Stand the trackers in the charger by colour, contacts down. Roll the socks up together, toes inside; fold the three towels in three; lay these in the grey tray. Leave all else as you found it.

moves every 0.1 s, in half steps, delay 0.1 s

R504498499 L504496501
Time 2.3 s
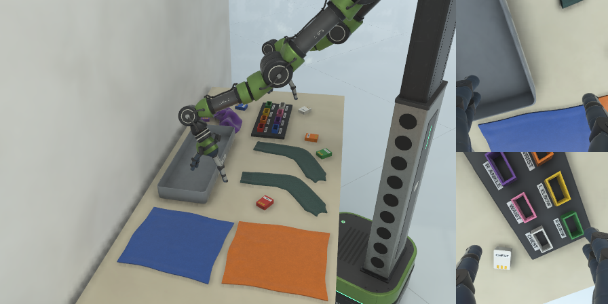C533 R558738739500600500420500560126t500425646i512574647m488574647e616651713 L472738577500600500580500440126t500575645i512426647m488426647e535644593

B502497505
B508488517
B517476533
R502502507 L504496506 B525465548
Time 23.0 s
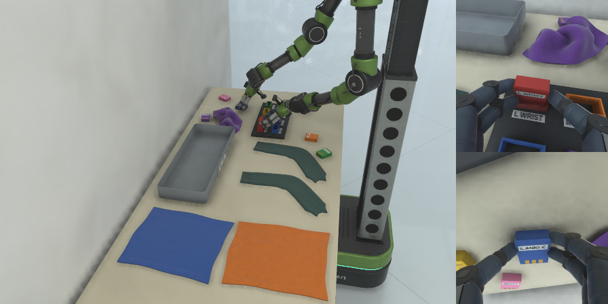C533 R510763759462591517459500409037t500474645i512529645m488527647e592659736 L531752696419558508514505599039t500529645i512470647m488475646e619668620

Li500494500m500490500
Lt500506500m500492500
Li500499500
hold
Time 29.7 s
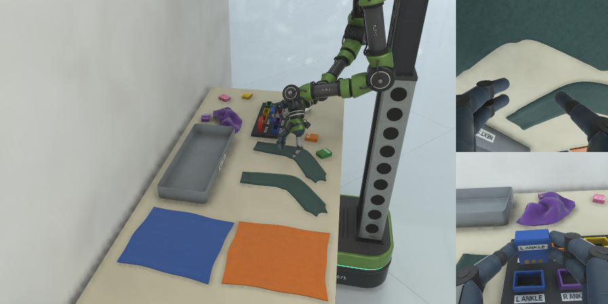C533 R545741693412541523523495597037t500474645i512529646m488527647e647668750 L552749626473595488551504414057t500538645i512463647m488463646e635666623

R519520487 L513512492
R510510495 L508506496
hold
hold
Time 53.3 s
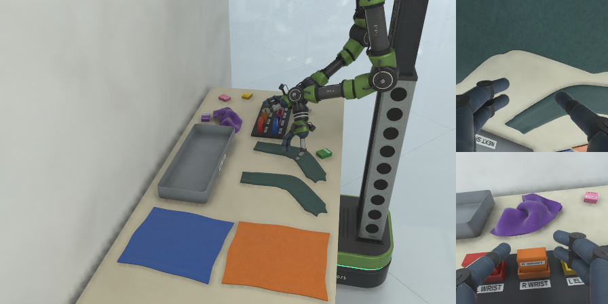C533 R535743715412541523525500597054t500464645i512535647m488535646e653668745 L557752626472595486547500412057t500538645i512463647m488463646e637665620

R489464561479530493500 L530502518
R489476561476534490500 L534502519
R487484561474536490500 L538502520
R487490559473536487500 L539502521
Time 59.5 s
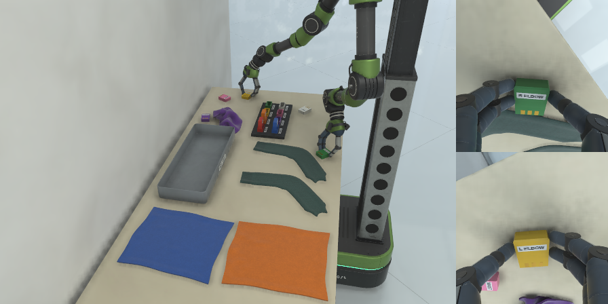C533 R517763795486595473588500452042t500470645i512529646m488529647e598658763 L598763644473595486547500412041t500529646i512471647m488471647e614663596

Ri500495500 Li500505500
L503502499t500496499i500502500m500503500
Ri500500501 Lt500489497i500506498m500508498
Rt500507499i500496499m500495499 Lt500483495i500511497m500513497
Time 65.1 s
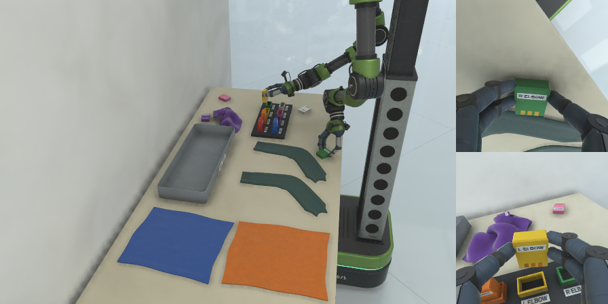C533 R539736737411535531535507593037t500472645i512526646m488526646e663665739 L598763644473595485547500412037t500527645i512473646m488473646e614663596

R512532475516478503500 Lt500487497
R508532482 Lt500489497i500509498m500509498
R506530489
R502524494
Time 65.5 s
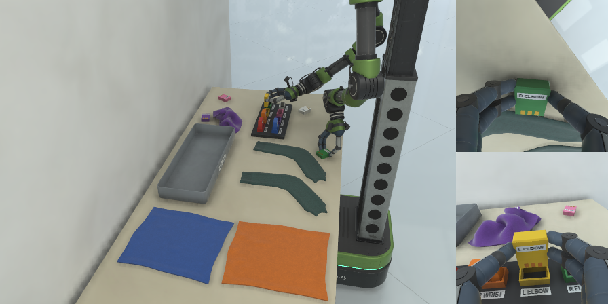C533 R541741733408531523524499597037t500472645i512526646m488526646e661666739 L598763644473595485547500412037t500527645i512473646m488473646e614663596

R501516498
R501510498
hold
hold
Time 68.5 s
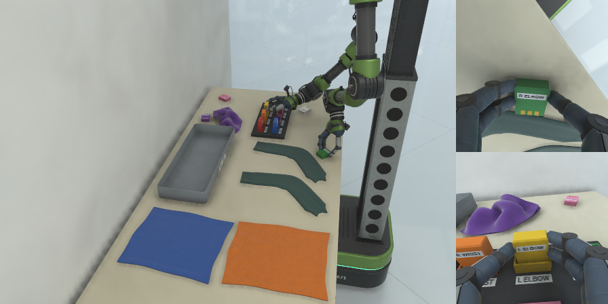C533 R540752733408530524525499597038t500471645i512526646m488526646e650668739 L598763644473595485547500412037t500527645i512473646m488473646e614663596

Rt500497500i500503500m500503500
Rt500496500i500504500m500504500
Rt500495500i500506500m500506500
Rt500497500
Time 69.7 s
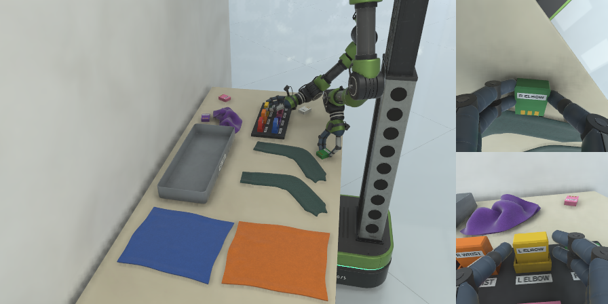C533 R540752733408530524525499597052t500465646i512534646m488534647e651668739 L598763644473595485547500412037t500527645i512473646m488473646e614663596

R504474499i500502500m500502500
R507456498
R508432502499500502500
R506414506503500503500
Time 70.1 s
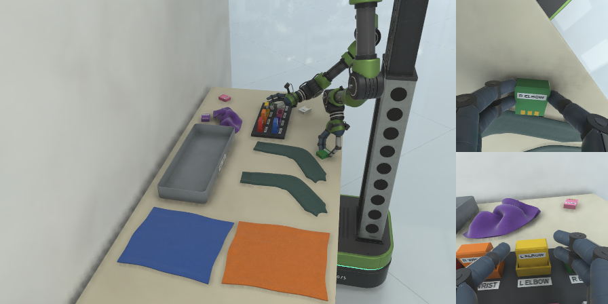C533 R541747733408530524525499597055t500463646i512535646m488535646e654667739 L598763644473595485547500412037t500527645i512473646m488473646e614663596

R501420511515500507500
R496436513527502509500
R491456514537502508500
R489468513542502507500
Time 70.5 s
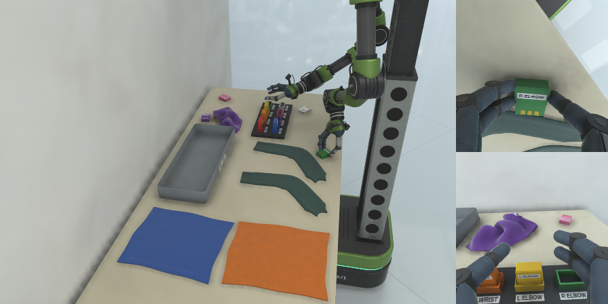C533 R541735735407525526525491596056t500463646i512536646m488536646e664665739 L598763644473595485547500412037t500527645i512473646m488473646e614663596

R491478514544500506500
R491482514545500504500
R491486514545500504500
R489486513546500502500
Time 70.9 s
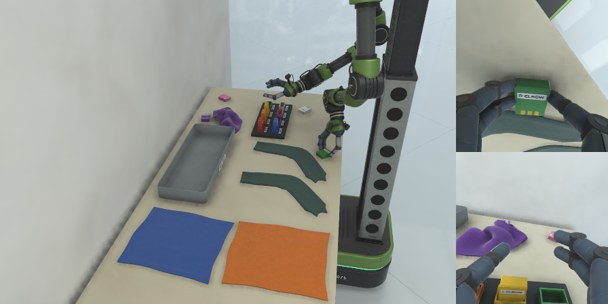C533 R539731737406515532526468591056t500463646i512536646m488536646e664665740 L598763644473595485547500412037t500527645i512473646m488473646e614663596

R489488513546500500500
R489488513546500500500
R489490513544502500500
R489490515545502498500
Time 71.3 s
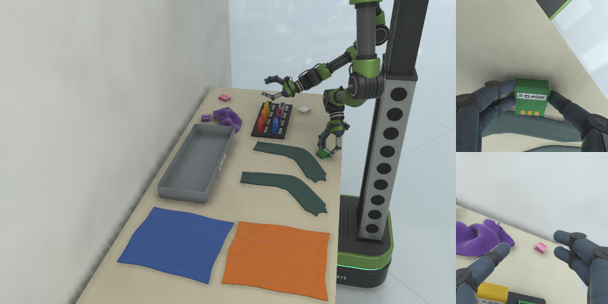C533 R538729740406505534526446580056t500463646i512536646m488536646e664665741 L598763644473595485547500412037t500527645i512473646m488473646e614663596

R489492515545500496500
R489490515545500496500
R488490517544500495500
R488490517544502493500
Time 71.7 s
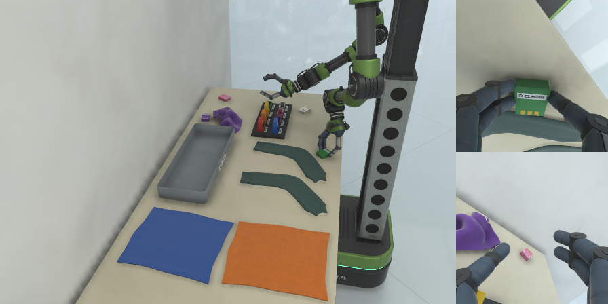C533 R536727742406498535525427563056t500463646i512536646m488536646e662665741 L598763644473595485547500412037t500527645i512473646m488473646e614663596

R488490517545502491500
R486492517543500491500
R486492518544500489500
R486492518544500487500
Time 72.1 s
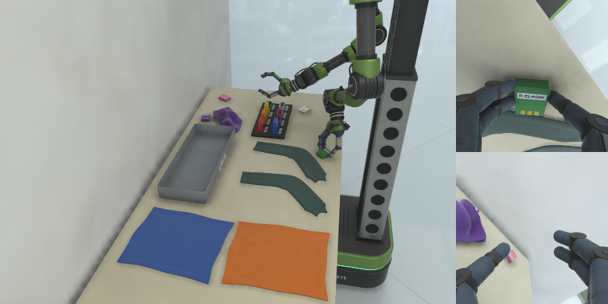C533 R533726745406493534522412543056t500463646i512536646m488536646e661666741 L598763644473595485547500412037t500527645i512473646m488473646e614663596

R486492518542500486500
R485492520542500486500
R485492520541498484500
R484492522541498484500
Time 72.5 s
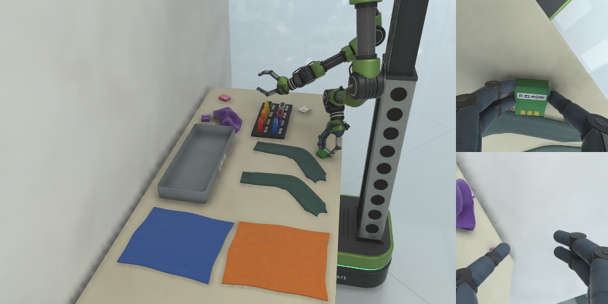C533 R531725748406493532514403520056t500463646i512536646m488536646e659666741 L598763644473595485547500412037t500527645i512473646m488473646e614663596

R484492522542500482500
R484492522542500482500
R483492522540500479500
R482492524539498477500
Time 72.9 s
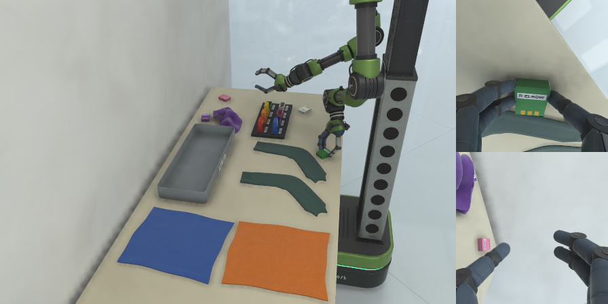C533 R528723751405495529504400496056t500463646i512536646m488536646e658667740 L598763644473595485547500412037t500527645i512473646m488473646e614663596

R479490525537498476500
R479490525537498476500
R479492527536498474500
R479492527536498472500
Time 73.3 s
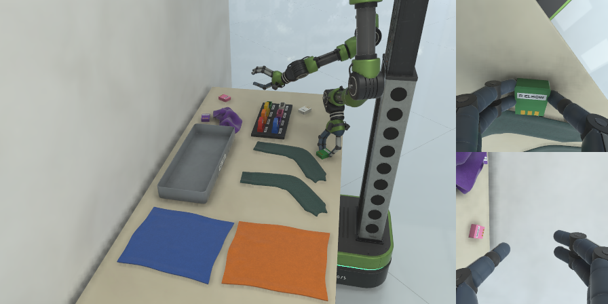C533 R525722755404502528491404475056t500463646i512536646m488536646e655667739 L598763644473595485547500412037t500527645i512473646m488473646e614663596

R476490528534498471500
R476492528533498469500
R474492529531498468500
R472490529529496467500
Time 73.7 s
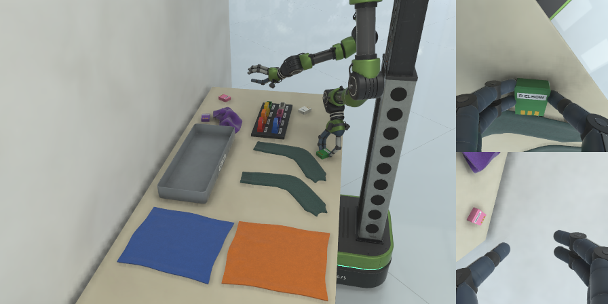C533 R521721760405512527476413456056t500463646i512536646m488536646e651668739 L598763644473595485547500412037t500527645i512473646m488473646e614663596

R471490531528496465500
R471490531526496464500
R469492532523496461500
R466492533521496461500
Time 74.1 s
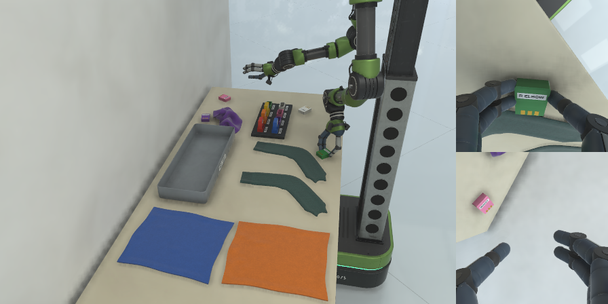C533 R516720765408527528462428442056t500463646i512536646m488536646e645669738 L598763644473595485547500412037t500527645i512473646m488473646e614663596

R466490535519496460500
R466490535517496459500
R463490536513496458500
R459492535512496456500
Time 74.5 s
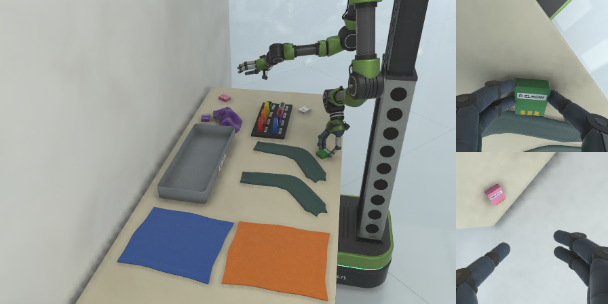C533 R510719771415544530449445434056t500463646i512536646m488536646e635669738 L598763644473595485547500412037t500527645i512473646m488473646e614663596

R457492535510496455500
R457492535506496456500
R457492535504496455500 Lt500488497i500510498m500510498
R455492534500496456500 Li500509498m500509498
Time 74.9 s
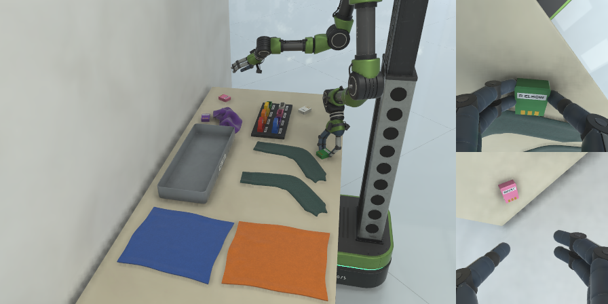C533 R503719777428562530439463430056t500463646i512536646m488536646e620668740 L598763644473595485547500412037t500527645i512473646m488473646e614663596

R456492532498496455500
R454492531496496455500 Lt500487496i500510497m500511497
R453492527496494455500 Lt500485496i500512498m500512497
R455492523493494456500 Lt500487496i500510497m500511497
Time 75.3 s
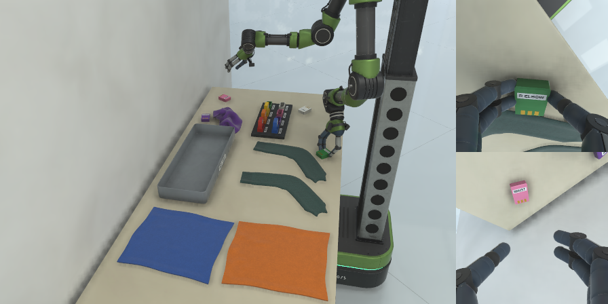C533 R496719782445579528433478429056t500463646i512536646m488536646e603663742 L598763644473595485547500412037t500527645i512473646m488473646e614663596

R456492519493496458500 Lt500489497i500509498m500509498
R460494514494498460500
R466494508495498465500
R476494503495498469500
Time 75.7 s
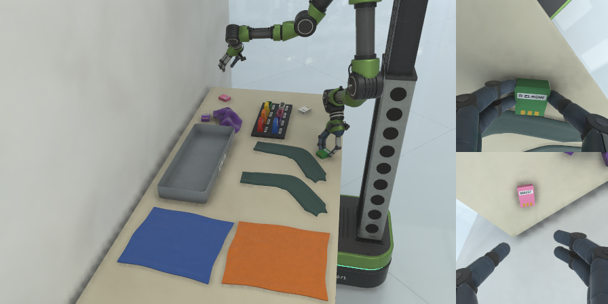C533 R489718785465591524431492428056t500463646i512536646m488536646e583653746 L598763644473595485547500412037t500527645i512473646m488473646e614663596

R485494500495498477500
R492496498497500484500
R499496497499500491500
hold
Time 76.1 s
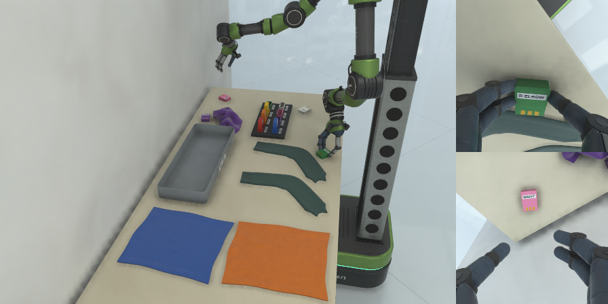C533 R486718785477595521431499428056t500463646i512536646m488536646e571643748 L598763644473595485547500412037t500527645i512473646m488473646e614663596

hold
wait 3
L499498502
L493492502
L484482505
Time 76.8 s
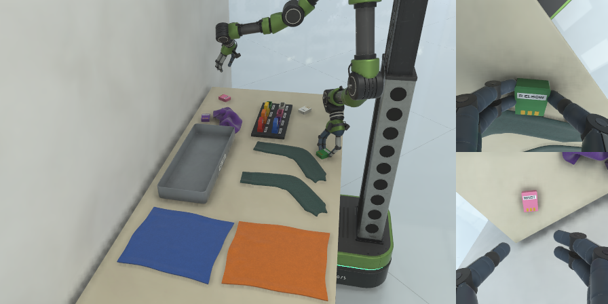C533 R486718785478595521431500427056t500463646i512536646m488536646e569641748 L598763644473595485547500412037t500527645i512473646m488473646e614663596

L474472508500498500500
L467466512504490501500
L466464514508480501500
L469468513514470502500
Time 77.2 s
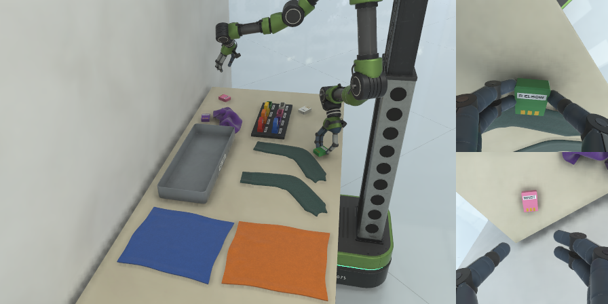C533 R486718785478595521431500427056t500463646i512536646m488536646e569641748 L594759645473595486548500412037t500527645i512473646m488473646e618662597

L473472512518466504500
L477476512520462502500
L480476510522462503500
L482478511524462504500
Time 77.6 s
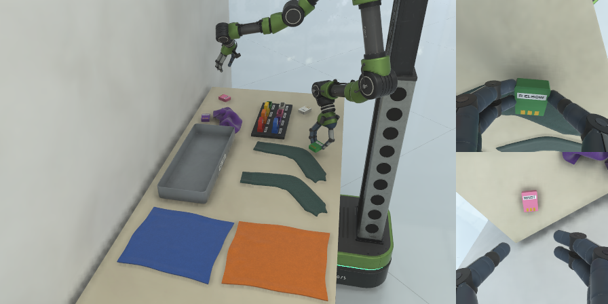C533 R486718785478595521431500427056t500463646i512536646m488536646e569641748 L589754648475596489563508423037t500527645i512473646m488473646e626662597

L482478511524464504500
L484480512526464504500
L484480512528466505500
L484480512527466507500
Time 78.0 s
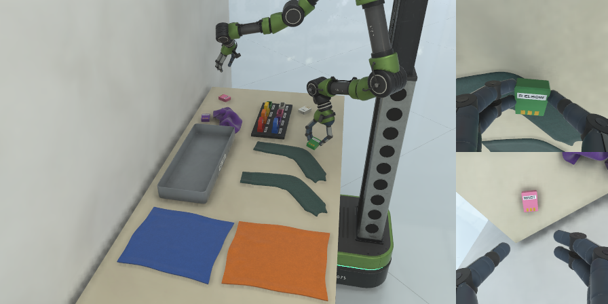C533 R486718785478595521431500427056t500463646i512536646m488536646e569641748 L585751650475597497578518440037t500527645i512473646m488473646e634660599

L484478512527466507500
L484478512529466507500
L483478513529466507500
L485480514529468509500
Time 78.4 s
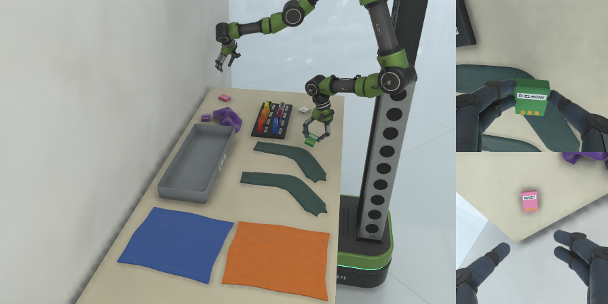C533 R486718785478595521431500427056t500463646i512536646m488536646e569641748 L582748652472596508587529460037t500527645i512473646m488473646e643658601

L484480516529468509500
L485480514530468510500
L484478516530468510500
L484478516530470512500
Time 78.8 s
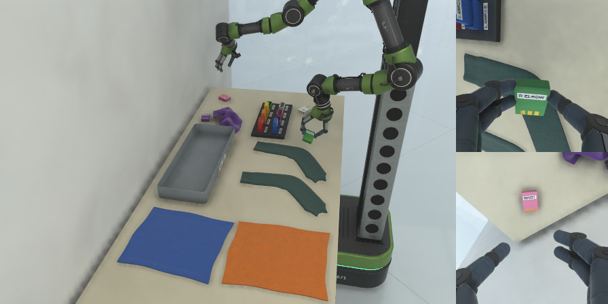C533 R486718785478595521431500427056t500463646i512536646m488536646e569641748 L579745654465592517591538482037t500527645i512473646m488473646e651655604

L486478518529470514500
L483478520531470514500
L484478522531472514500
L482478524533472515500
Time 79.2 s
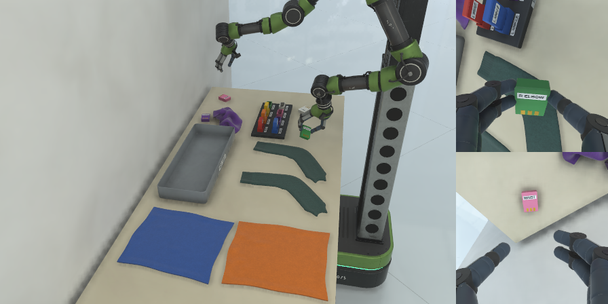C533 R486718785478595521431500427056t500463646i512536646m488536646e569641748 L576741658455586525589545505037t500527645i512473646m488473646e658653608

L484476524532474517500
L483476526532474517500
L480474529534476517500t500488497i500510498m500510497
L479474531534478517500t500486496i500511498m500512497
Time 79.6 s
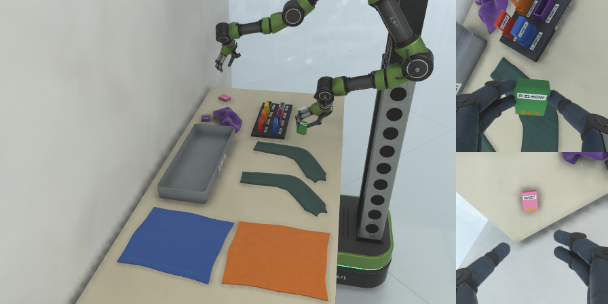C533 R486718785478595521431500427056t500463646i512536646m488536646e569641748 L573737662444576532583550527037t500527645i512473646m488473646e662650609

L478472535536478520500t500488497i500510498m500510498
L479472539536480520500t500486496i500511497m500511497
L478470543538482520500t500484496i500513497m500513497
L476468547538484520500t500483495m500514496
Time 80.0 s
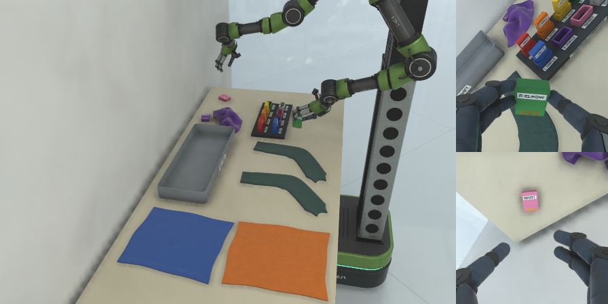C533 R486718785478595521431500427056t500463646i512536646m488536646e569641748 L569732668432563538573550547037t500527645i512473646m488473646e663648606

L475468553538486520500
L472466560538488519500
L470464566539488517500
L469462576540486513500t500486496i500511497m500511497
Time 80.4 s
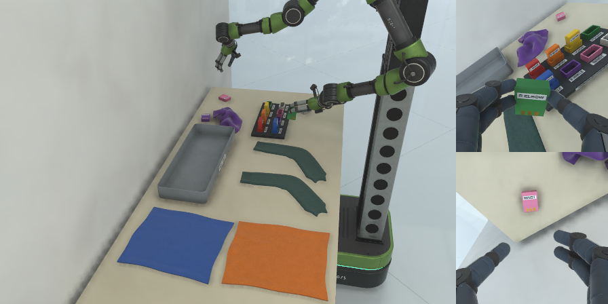C533 R486718785478595521431500427056t500463646i512536646m488536646e569641748 L564727677423546544563546563037t500527645i512473646m488473646e656650596

L469460584539484510500t500489497i500509498m500509498
L467460595538480506500
L469460603537476503500
L472462607534476500500
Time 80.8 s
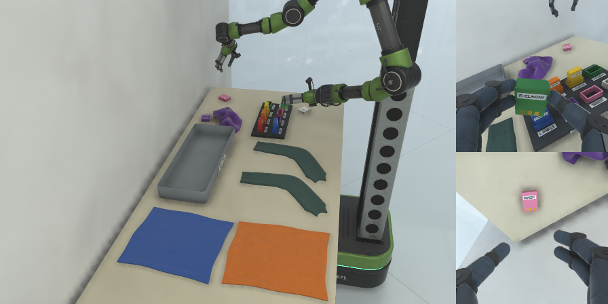C533 R486718785478595521431500427056t500463646i512536646m488536646e569641748 L558720690416531545554534577037t500527645i512473646m488473646e639655590

L476464608528474497500
L477466610526474492500
R504498501 L478468615523474488500
L479470617521474488500
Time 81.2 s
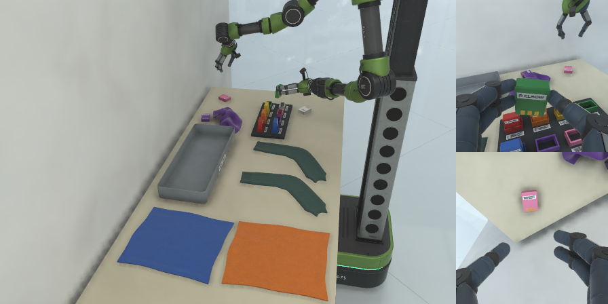C533 R486718785478595521431500427056t500463646i512536646m488536646e569641748 L552714707410524537542518589037t500527645i512473646m488473646e622662597

L480472620519476487500t500488497i500510498m500510498
L483476617514480488500t500486496i500512497m500512497
L485478611512484489500t500484495i500513496m500513496
L490482598507490492500i500514496m500514496
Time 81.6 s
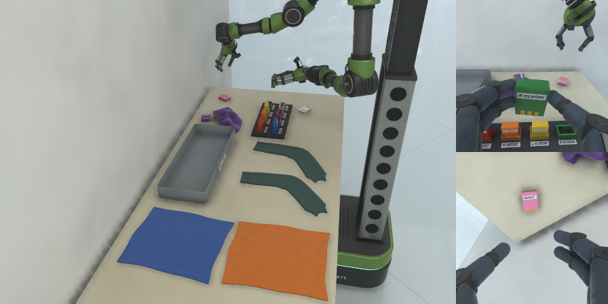C533 R486718785478595521431500427056t500463646i512536646m488536646e569641748 L549710726408527527530506595037t500527645i512473646m488473646e613668614

L491484585506492494500
R503498499 L494488572t500485496i500512497m500512497
L494490559t500489497i500509498m500509498
L497492549
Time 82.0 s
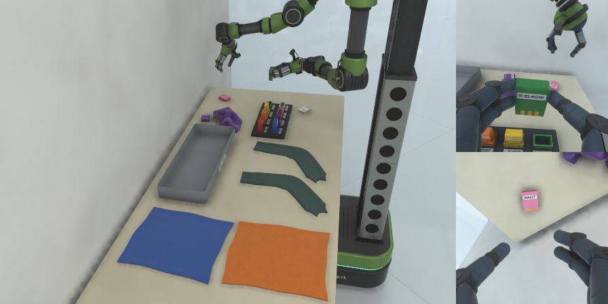C533 R486718785478595521431500427056t500463646i512536646m488536646e569641748 L547707741407530523524501597037t500527645i512473646m488473646e610669629

L497492541501500498500
L500494534
L500496525
L500498519
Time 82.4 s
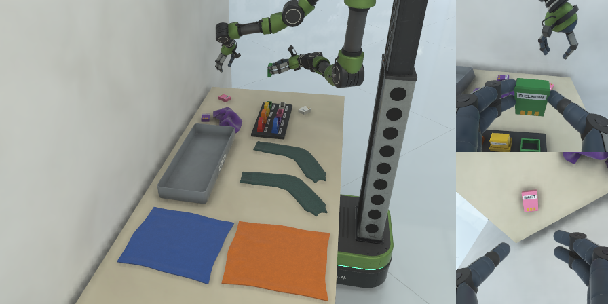C533 R486718785478595521431500427056t500463646i512536646m488536646e569641748 L546706749408531523524500597037t500527645i512473646m488473646e609669637

L500498513
hold
hold
hold
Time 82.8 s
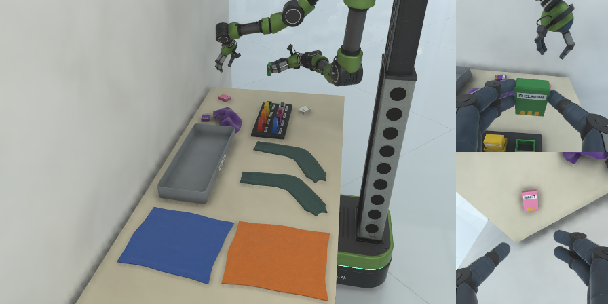C533 R486718785478595521431500427056t500463646i512536646m488536646e569641748 L545706752408531523524500597037t500527645i512473646m488473646e608669639

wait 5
R503500499
R503508499e496506501 L503506497e500512500
R503520499e496520501 L503520497e500524500
R503536499e496536501 L501538498e500540500
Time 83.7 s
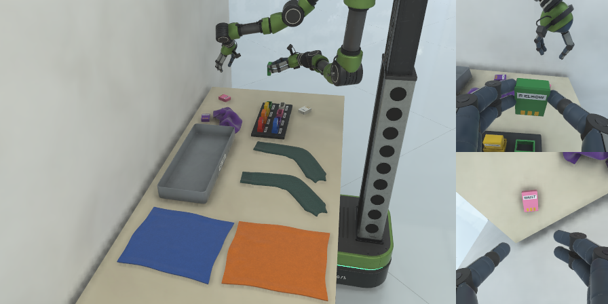C533 R486718785478595521431500427056t500463646i512536646m488536646e569641748 L545706752408531523524500597037t500527645i512473646m488473646e608669639

R503550499e494544500 L501552498e499550502
R503562499e491546501 L501562498e499554504
R503562499e491546501 L503564499e499554504
R503556499e494548500 L503558499e499554502
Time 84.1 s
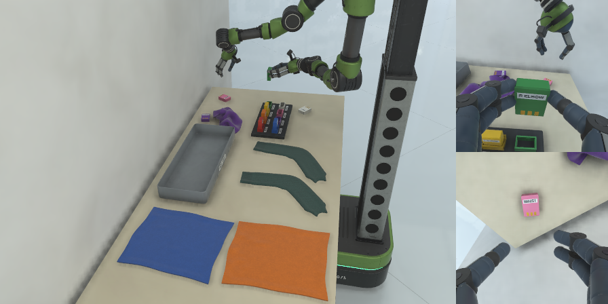C533 R486726785478595521431500427056t500463646i512536646m488536646e569648748 L545714752408531523524500597037t500527645i512473646m488473646e608676639

R503550497e496550501 L503552499e499554502
R503550497e496550501 L503552499e499554502
R503550497e496548501 L503552499e499554502
R503552499e494548500 L503552499e499554502
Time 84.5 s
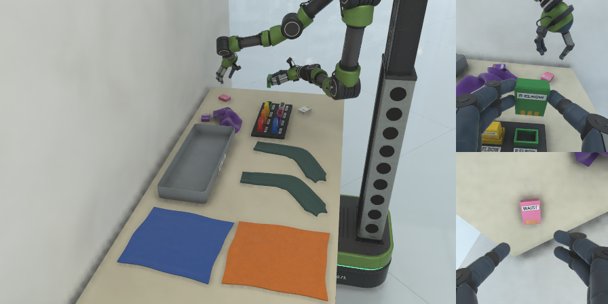C533 R486736785478595521431500428056t500463646i512536646m488536646e569657748 L545724752408531523524500597037t500527645i512473646m488473646e608685640

R501550498e496548501 L501552498e499554502
R501552498e496548501 L501552498e499554502
R503550499e496550501 L501552498e499554502
R503550499e496550501 L503552499e500554500
